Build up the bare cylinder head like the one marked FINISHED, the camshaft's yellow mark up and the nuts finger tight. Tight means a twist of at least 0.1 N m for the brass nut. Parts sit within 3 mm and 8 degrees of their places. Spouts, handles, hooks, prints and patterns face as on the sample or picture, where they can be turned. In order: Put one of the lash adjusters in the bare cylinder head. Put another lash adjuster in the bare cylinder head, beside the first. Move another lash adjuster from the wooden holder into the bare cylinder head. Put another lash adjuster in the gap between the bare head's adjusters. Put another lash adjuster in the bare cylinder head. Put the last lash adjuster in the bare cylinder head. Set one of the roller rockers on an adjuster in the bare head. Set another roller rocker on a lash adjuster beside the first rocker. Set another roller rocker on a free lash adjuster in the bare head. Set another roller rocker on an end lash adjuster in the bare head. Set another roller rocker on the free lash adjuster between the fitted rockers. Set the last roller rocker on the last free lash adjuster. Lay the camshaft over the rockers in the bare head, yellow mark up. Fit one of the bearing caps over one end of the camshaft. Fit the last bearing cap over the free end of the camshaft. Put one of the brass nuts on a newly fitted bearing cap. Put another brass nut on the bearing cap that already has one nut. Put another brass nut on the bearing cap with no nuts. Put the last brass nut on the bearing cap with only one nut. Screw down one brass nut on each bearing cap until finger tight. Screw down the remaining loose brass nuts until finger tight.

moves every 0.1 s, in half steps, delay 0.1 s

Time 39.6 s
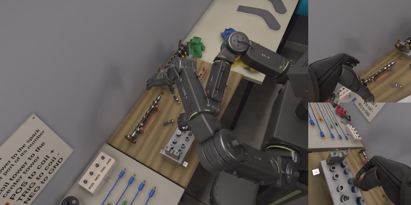C557 R507737361501600501400501505003t512527604i513547606m506538553r491535547l482535543e564672425 L486683386500600500589500454081t513510603i518411604m503410605r489410602l476412586e526644301

R496554471e476574488
R501536493
hold
hold
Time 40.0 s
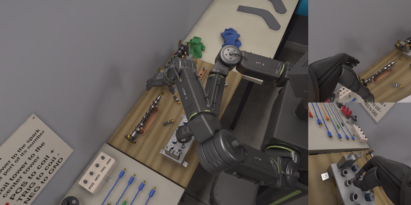C557 R506747353501600500400501503003t512527604i513547606m506538553r491535547l482535543e559683420 L486683386500600500589500454081t513510603i518411604m503410605r489410602l476412586e526644301

hold
hold
hold
hold
hold
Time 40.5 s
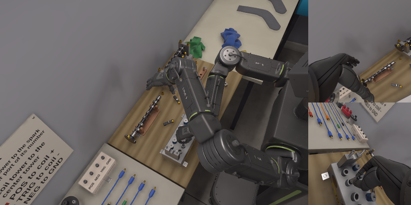C557 R506748354500600500400500503003t512527604i513547606m506538553r491535547l482535543e559684420 L486683386500600500589500454081t513510603i518411604m503410605r489410602l476412586e526644301

R503498505
hold
Rt503514496r500501499
R503500503
hold
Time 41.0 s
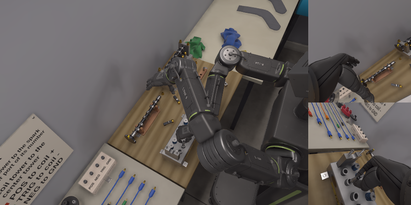C557 R506748354500600500400500503002t512527604i513547606m506538553r491535547l482535543e559684421 L486683386500600500589500454081t513510603i518411604m503410605r489410602l476412586e526644301

hold
hold
R503502500497500497500
R500506500494500495500
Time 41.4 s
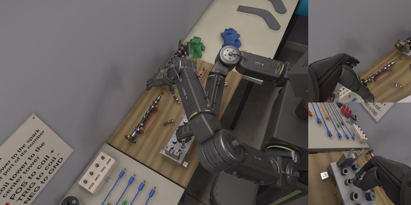C557 R506748354500600500400500503002t513528604i513547606m506538553r492536547l482535543e559684421 L486683386500600500589500454081t513510603i518411604m503410605r489410602l476412586e526644301

R500508500494500495500
R500510500494500495500
R502508501
R503508500
